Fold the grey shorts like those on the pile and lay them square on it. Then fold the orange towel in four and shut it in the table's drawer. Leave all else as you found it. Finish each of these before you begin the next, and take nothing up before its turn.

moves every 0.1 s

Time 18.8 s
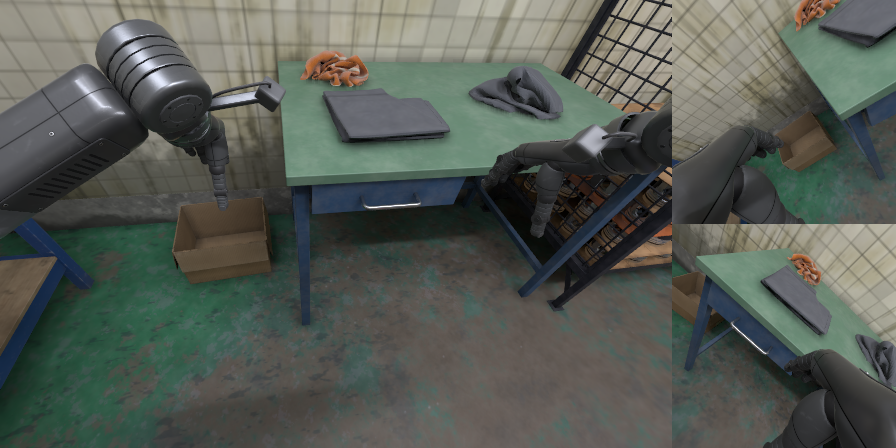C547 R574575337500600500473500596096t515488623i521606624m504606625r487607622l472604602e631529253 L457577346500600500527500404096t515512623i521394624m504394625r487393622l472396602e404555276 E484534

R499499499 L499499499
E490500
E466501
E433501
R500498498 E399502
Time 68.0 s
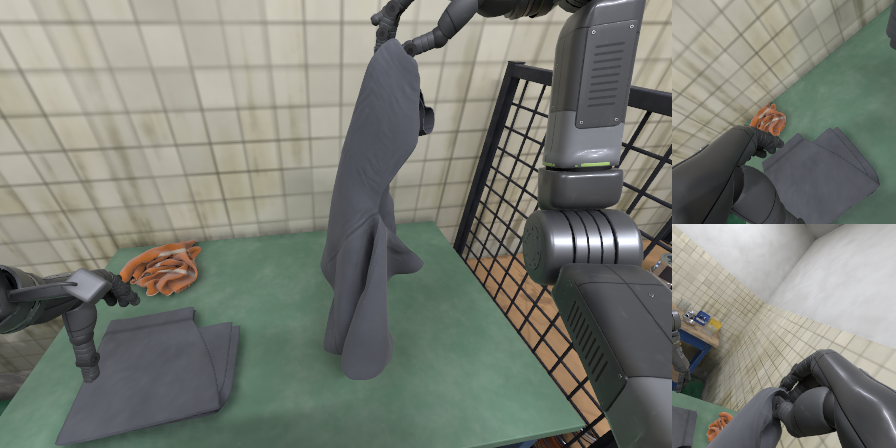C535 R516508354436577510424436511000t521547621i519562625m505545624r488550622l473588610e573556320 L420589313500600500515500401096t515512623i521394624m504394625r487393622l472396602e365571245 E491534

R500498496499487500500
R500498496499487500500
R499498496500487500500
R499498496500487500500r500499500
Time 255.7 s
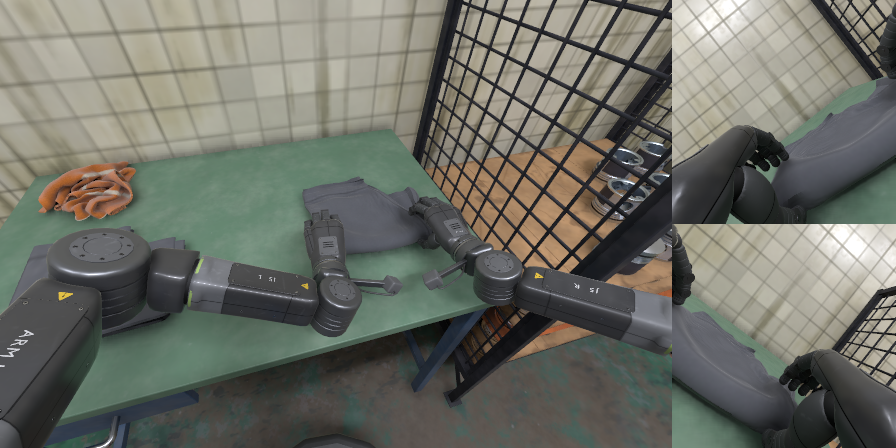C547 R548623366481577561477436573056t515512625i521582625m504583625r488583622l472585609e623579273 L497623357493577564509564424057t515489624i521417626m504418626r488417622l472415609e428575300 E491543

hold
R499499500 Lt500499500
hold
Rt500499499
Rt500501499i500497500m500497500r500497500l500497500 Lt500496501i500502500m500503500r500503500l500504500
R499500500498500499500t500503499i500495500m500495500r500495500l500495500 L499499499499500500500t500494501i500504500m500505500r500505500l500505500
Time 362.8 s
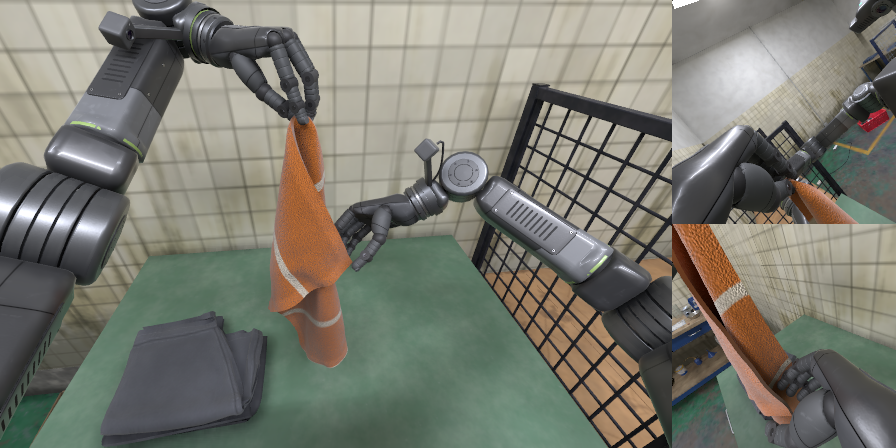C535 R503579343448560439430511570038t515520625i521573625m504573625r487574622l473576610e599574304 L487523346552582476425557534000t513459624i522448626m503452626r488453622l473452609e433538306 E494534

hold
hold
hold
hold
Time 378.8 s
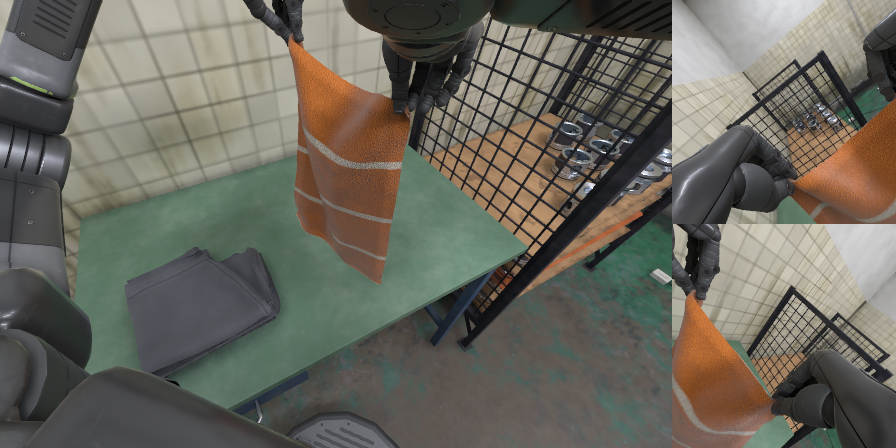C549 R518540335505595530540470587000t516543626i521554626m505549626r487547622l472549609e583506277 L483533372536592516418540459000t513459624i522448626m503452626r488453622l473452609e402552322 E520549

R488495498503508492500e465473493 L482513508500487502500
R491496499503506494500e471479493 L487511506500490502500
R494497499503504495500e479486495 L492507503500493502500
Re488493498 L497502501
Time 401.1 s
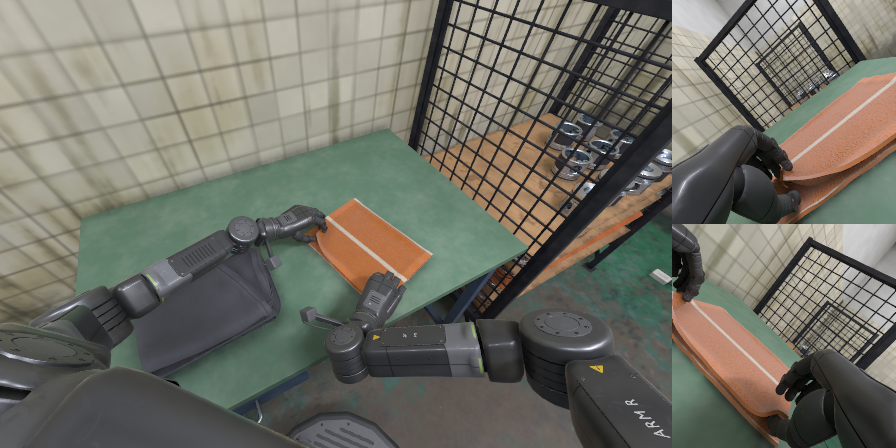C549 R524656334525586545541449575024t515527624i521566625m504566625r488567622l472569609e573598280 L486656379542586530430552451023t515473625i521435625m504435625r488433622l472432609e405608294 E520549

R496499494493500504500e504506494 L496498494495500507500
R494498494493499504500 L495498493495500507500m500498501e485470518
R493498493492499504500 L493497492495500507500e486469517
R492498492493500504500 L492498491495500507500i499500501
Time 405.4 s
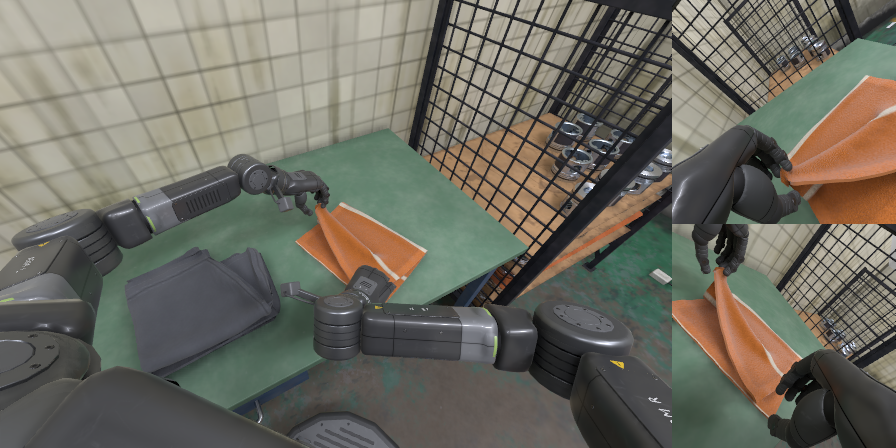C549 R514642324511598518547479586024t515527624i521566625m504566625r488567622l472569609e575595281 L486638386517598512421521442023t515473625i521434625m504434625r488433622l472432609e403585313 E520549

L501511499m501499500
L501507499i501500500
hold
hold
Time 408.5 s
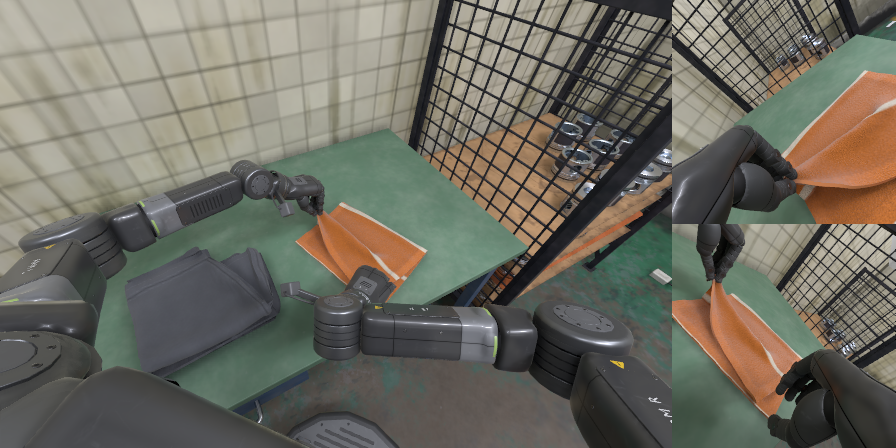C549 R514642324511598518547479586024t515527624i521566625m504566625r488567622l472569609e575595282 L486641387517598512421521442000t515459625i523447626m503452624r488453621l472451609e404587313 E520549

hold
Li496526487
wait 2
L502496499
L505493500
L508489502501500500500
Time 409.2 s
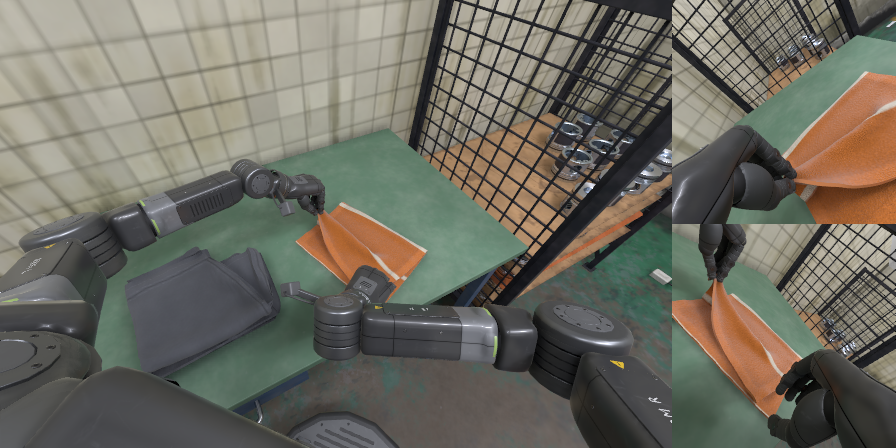C549 R514642324511598518547479586024t515527624i521566625m504566625r488567622l472569609e575595282 L486640387517598512421521442000t514459625i522447627m503452624r488453621l472451609e405586314 E520549

L510487504
L511485504501499500500
L512485504
L512485504501499499500e506495507
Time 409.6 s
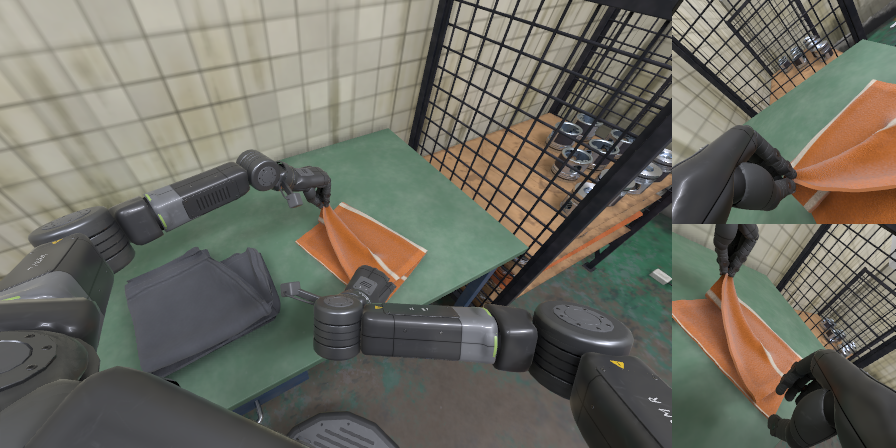C549 R514642324511598518547479586024t515527624i521566625m504566625r488567622l472569609e575595281 L490636389517598513422521442000t514459625i522447627m503452624r488453621l472451609e407586316 E520549

L512485504
L511485504501500499500
L512485505
L512485505501500499500
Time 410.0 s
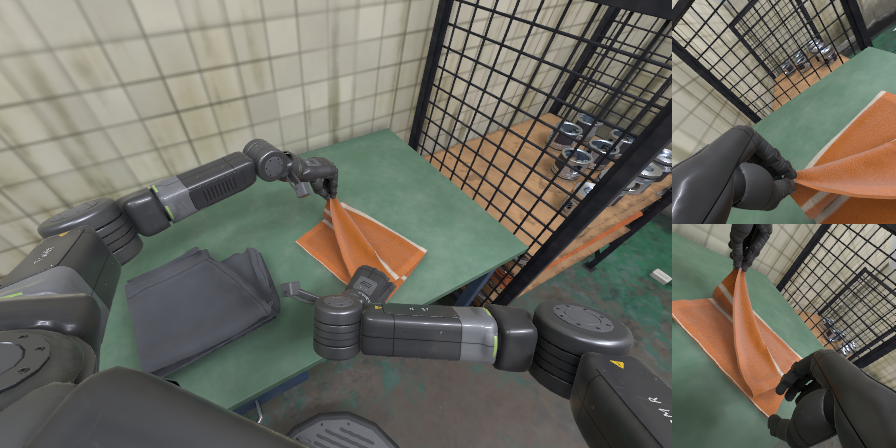C549 R514642324511598518547479586024t515527624i521566625m504566625r488567622l472569609e575595282 L495630391518597514422523442000t514459624i522447627m503452624r488453621l472451609e410584318 E520549

L512486505
L511486506501499499500
L512485506
L512486506501499499500
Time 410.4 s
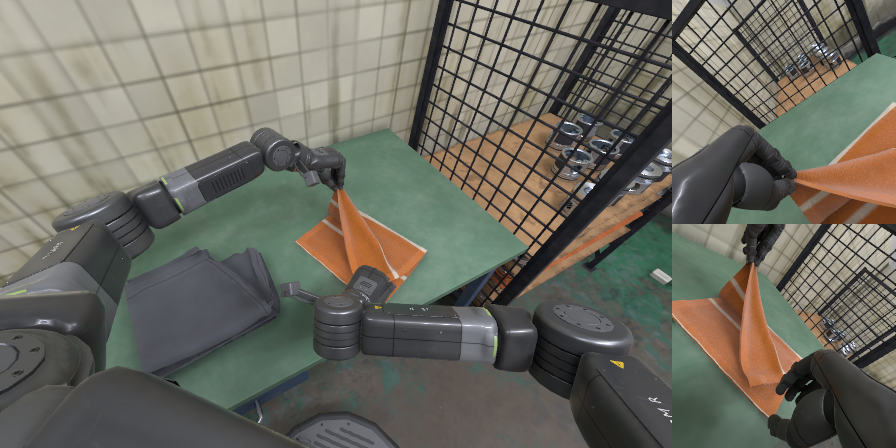C549 R514642324511598518547479586024t515527624i521566625m504566625r488567622l472569609e575595281 L499625394519597515423524441000t514459624i522446627m503452624r488453621l472451609e414583321 E520549

L512486506
L512487506502500499500
L512487506
L513487507501499499500
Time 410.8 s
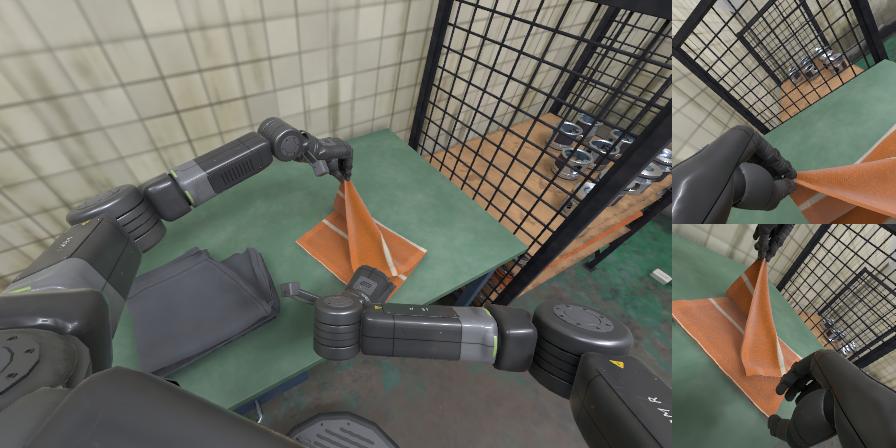C549 R513642324511598518547479586024t515527624i521566625m504566625r488567622l472569609e575595281 L504619397521596517423526441000t514459624i522446627m503452624r488453621l472451609e418582323 E520549

L513487507501499499500
L512488507501499499500
L512488506501500499500
L509490505501500499500
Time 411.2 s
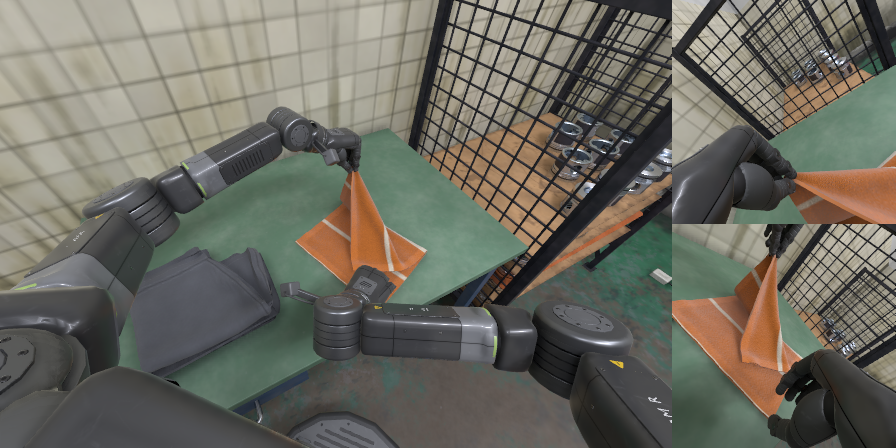C549 R513642324511598518547479586024t515527624i521566625m504566625r488567622l472569609e575595281 L509615401522596518424528441000t514459624i522446627m503452624r488453621l472451609e423581326 E520549

L507492503
hold
L502498499
hold
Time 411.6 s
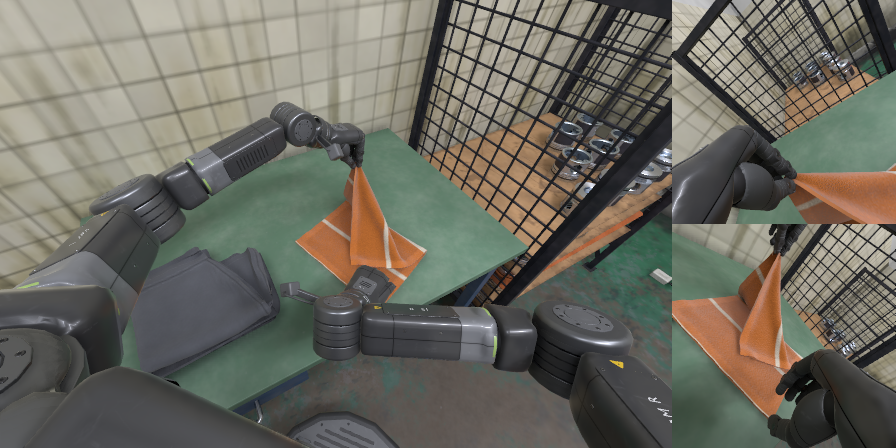C549 R513642324511598518547479586024t515527624i521566625m504566625r488567622l472569609e575595281 L511613402522596518424529441000t514459624i522446627m503452624r488453621l472451609e425580327 E520549

hold
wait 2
L501498499
hold
R501498499
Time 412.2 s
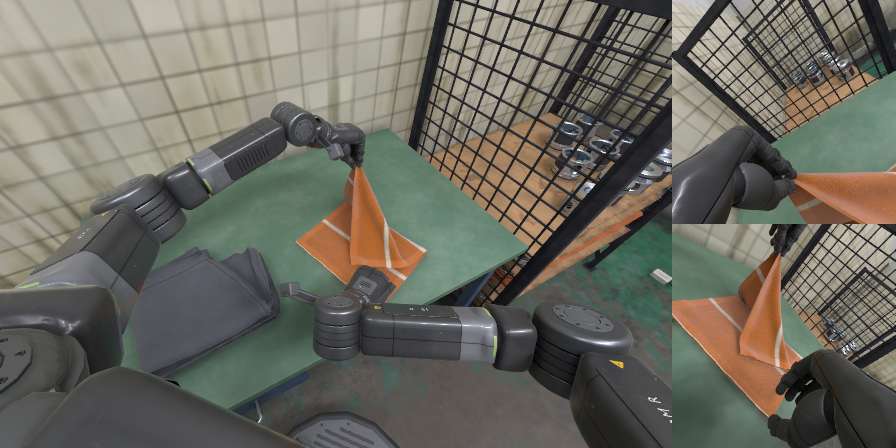C549 R513642324511598518547479586024t515527624i521566625m504566625r488567622l472569609e575595281 L511613402522596518424529441000t514459624i522446627m503452624r488453621l472451609e425580327 E520549

Re501504502 Le499502501
Re501506503 Le498505502
Re501509503 L500498498e498508502
Re501508504 Le499508502
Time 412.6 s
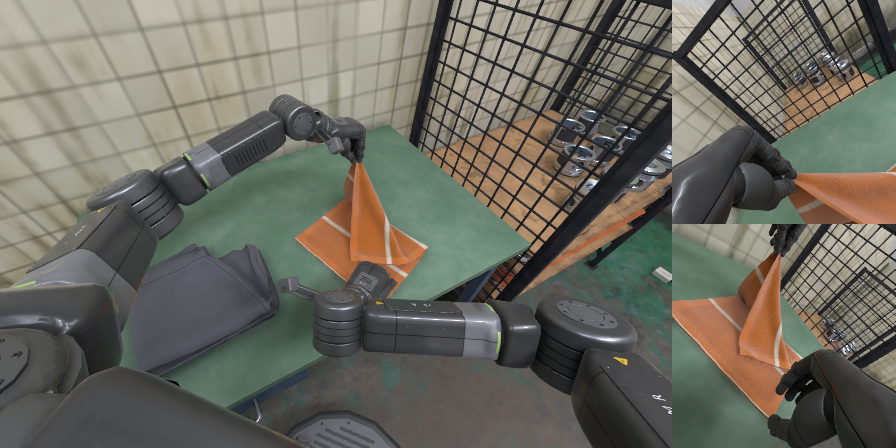C549 R513638324511598518547479586024t515527624i521566625m504566625r488567622l472569609e575593282 L511609402522596518424529441000t514459624i522446627m503452624r488453621l472451609e424578327 E520549

Re500510505 L500497499e499509503
R500498499e500511506 Le499511504
Re500512506 Le499511504
Re500512507 Le499512504
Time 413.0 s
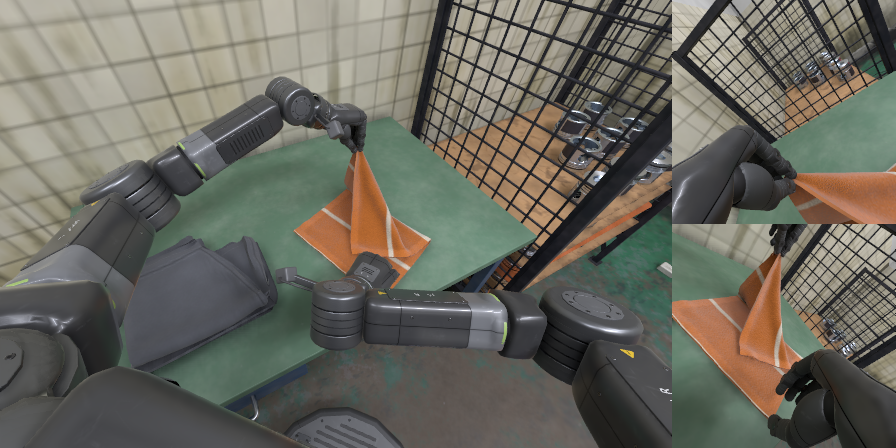C550 R513630323510598518547479586024t515527624i521566625m504566625r488567622l472569609e575590283 L510602401522596518424529441000t514459624i522446627m503452624r488453621l472451609e424575327 E520549

Re501503513 Le499513505
Re501489520 Le499514505
Re501479523 Le499514505
Re500479521 L501497499e500514506
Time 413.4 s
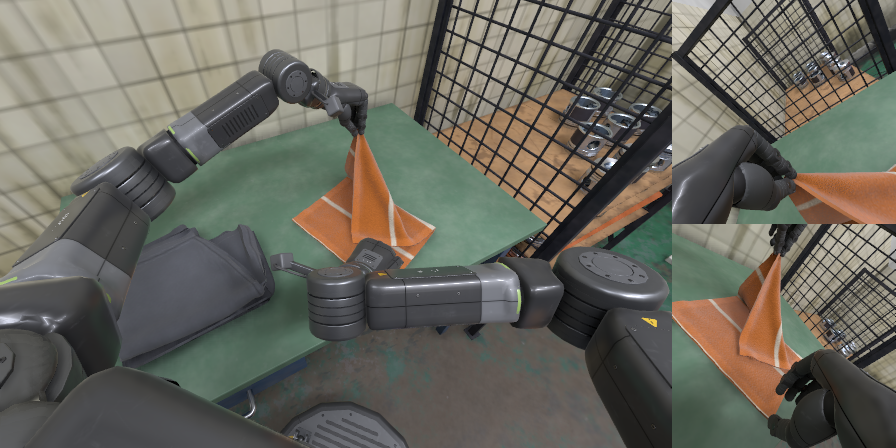C550 R512622321510598519547479586024t515527624i521566625m504566625r488567622l472569609e574579288 L510593399522596518425529441000t514459624i522446627m503452624r488453621l472451609e422572328 E520549

Re499483518 Le500514506
Re499487515 Le500514506
Re499489513 Le500514506
Re498491511 Le500514506
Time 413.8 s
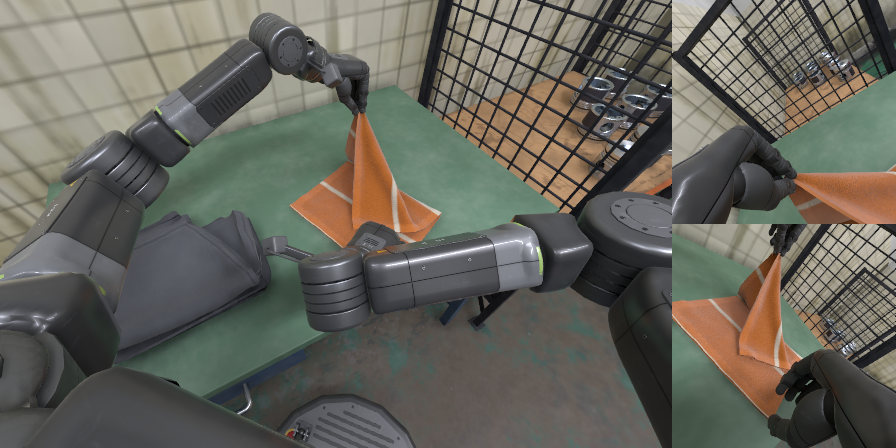C552 R511611318510598518547479586024t515527624i521566625m504566625r488567622l472569609e573563291 L508582395522596518425529441000t514459624i522446627m503452624r488453621l472451609e421567327 E520549

Re498493510 Le500514506
Re499496509 Le500514507
Re499498508 L500499499e501514507
Re499498506 Le501512506
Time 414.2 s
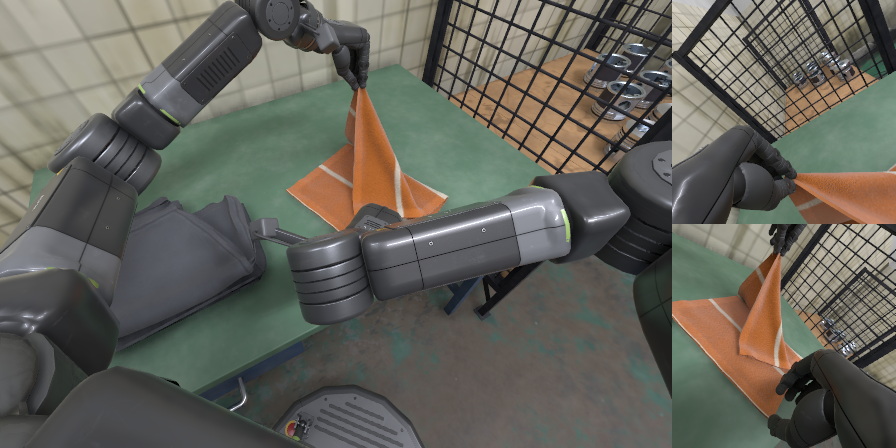C554 R510601314511598518547479586024t515527624i521566625m504566625r488567622l472569609e570551291 L507573392522596518425529441000t514459624i522446627m503452624r488453621l472451609e420563326 E520549

R500499499e499497505 L501499498e501509505
R500500498e499498504 Le500507504
Re500499503
R501500499 L501500499
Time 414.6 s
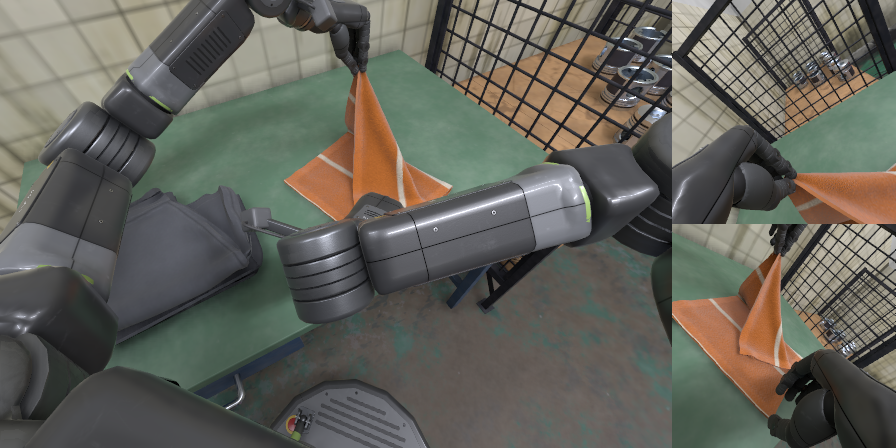C555 R509596312510598518546479586024t515527624i521566625m504566625r488567622l472569609e569546291 L506568389522596518425529441000t514459624i522446627m503452624r488453621l472451609e419561325 E520549

hold
L501500499
hold
hold
hold
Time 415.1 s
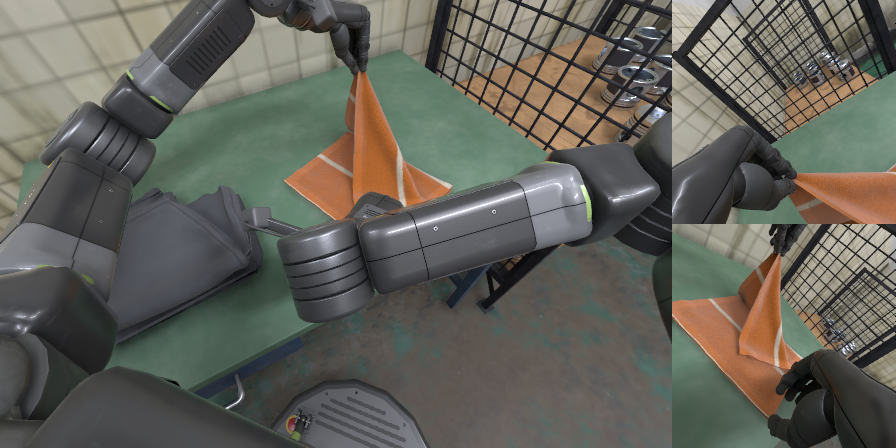C555 R509597312511598518546479586024t515527624i521566625m504566625r488567622l472569609e569545291 L506568389522596518425529441000t514459624i522446627m503452624r488453621l472451609e419561325 E520549

R501500499500500501500t500498500i500502500m500502500r500503500l501502500 L503500502501499499500
R502500500499501501500t500492500i500508500m500508500r500508500l501508500 L506502506
R504501502498501501500t500488500i500512500m500512500r500511500l501510500 L510505511501499498500
R505502503498501501500r500509500l500509500 L513507515502499497500
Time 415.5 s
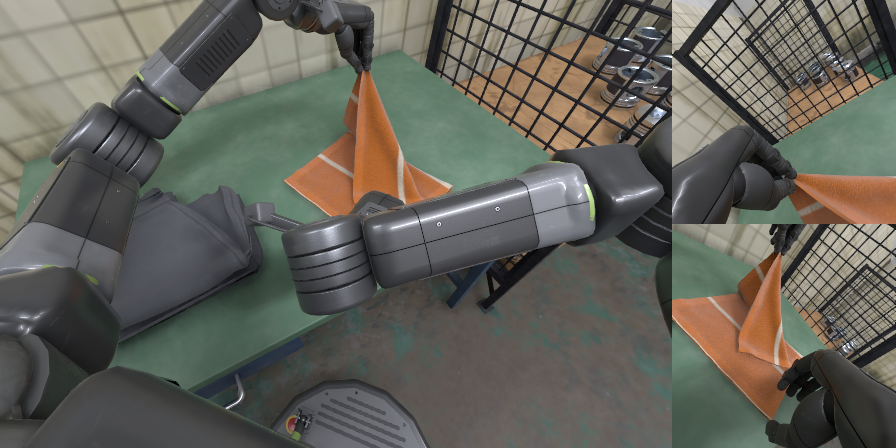C555 R510597313510598516548481586041t515519624i521575626m504575625r488575622l473577609e570546291 L509570393524595520426531440000t514459624i522446627m503452624r488453621l472451609e422562326 E520549

R505502503498501502500e506498499 L514509517503499497500
R505502503498501502500e506494499 L514510516503499497500
R505502503498501502500l500501500e505492498 L513512515503499497500
R505501503498502501500e505491498 L513512515503498497500
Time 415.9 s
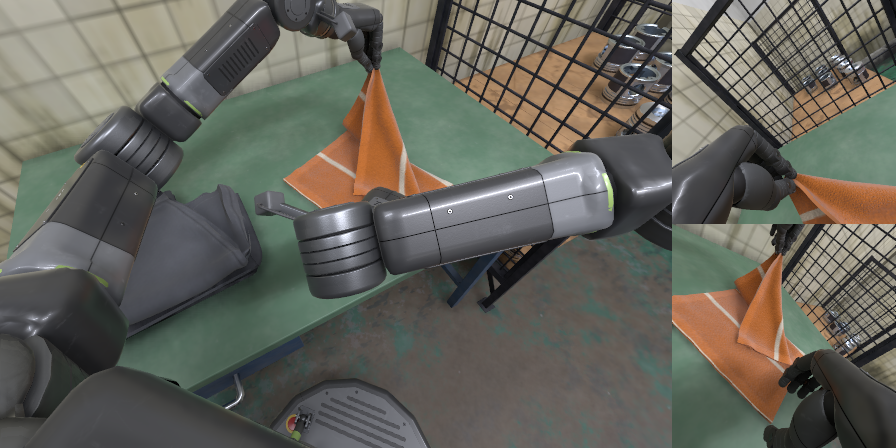C555 R511598314508599514549484586048t515515624i521579625m504579625r488578622l473580609e572544290 L513573399527593523428536441000t514459624i522446627m503452624r488453621l472451609e427564327 E520549

R505501502498502501500e505492498 L513514514503499497500
R506502502498502502500e505492498 L512516513502499497500
R506502503498501502500e506493498 L512516513502499497500
R505502503497501502500e505493498 L511517512502498498500
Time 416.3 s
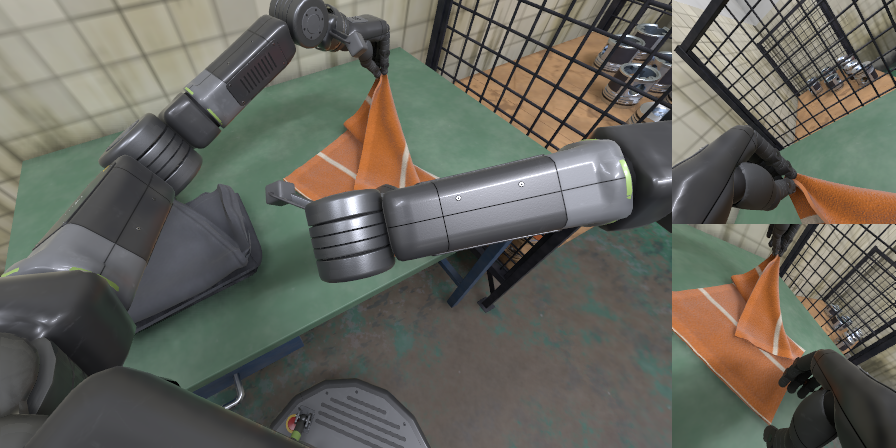C555 R513599315506599510551489585048t515515624i521579625m504579625r488578622l473581609e574540289 L519580406531591526431541441000t514458624i522446627m503452624r488453621l472451609e433567327 E520549

R505502503497501501500e503493498 L511518511502498498500
R505501503498501501500e504490497 L509518510502499498500
R504501502498501501500e504490497 L509520509502499498500
R504501502498502502500e502493498 L509521508
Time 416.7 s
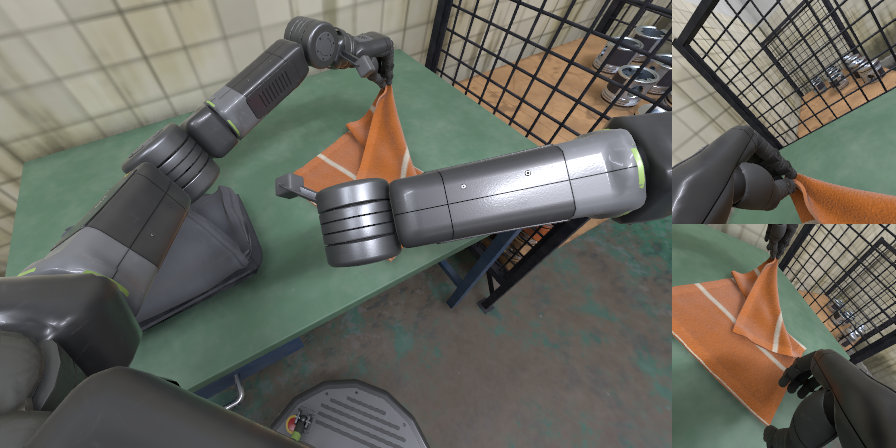C555 R515600317504600506553493584048t515515624i521579625m504579625r488578622l473581609e576537288 L523589411533590529433544440000t514458624i522446627m503452624r488453621l472451609e438571327 E520549

R504502502e503498499 L508522507502499499500
R505502502499501501500e505501499 L507522507502499499500
R504501502498501501500e505502499 L507521507502499499500
R504501502498501501500e503503499 L507521505501499499500
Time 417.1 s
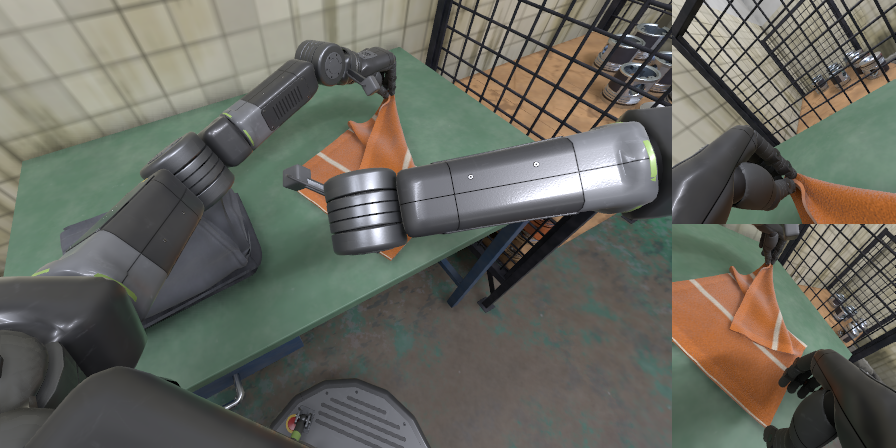C555 R516601318502600504555496584048t515515624i521579625m504579625r488578622l473581609e577536287 L525598414534589531434546440000t514458624i522446627m503452624r488453621l472451609e442574326 E520549

R503500501499501501500e504502499 L505516504501499499500
R503500500e502501499 L503511502
R501500499 L502506500
hold
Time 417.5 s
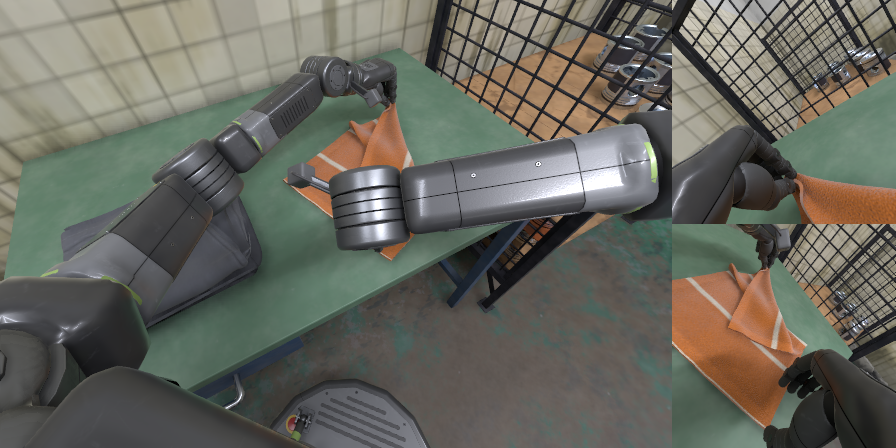C555 R517601318502600503555496583048t515515624i521579625m504579625r488578622l473581609e578537287 L527603416534588532435547440000t514458624i522446627m503452624r488453621l472451609e445576326 E520549

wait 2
R501499499
hold
Lt505466481i497523489m501506496r499497501l499497501
Lt502489494i499505497m501492500r499491501l497488502
Lt501518501i499484500m500478502r499474501l498476502
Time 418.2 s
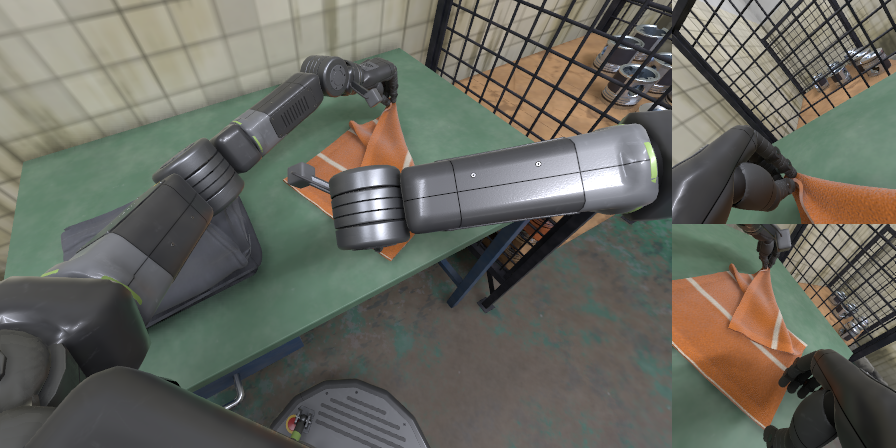C555 R517601318502600503555496583048t515515624i521579625m504579625r488578622l473581609e578537287 L527603416534588532435547440000t514458624i522445627m503450624r487450622l471448610e446576326 E520549

Lt501527500i499479499m500475501r500472500l500475500
Lt502532501i498479499m501478500r501479500
Lt500519500i498482497m502480499r501490499
Lt500506500i498488497m502485499l502494499
